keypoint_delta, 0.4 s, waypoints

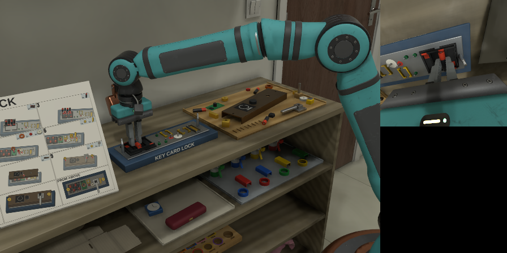R -184 536 1027, 0 100 0, -81 0 -58, 13. Base. Camera 592, -2 43 90, 100 4 0

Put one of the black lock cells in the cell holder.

R500507500490500492510500507 B500500500
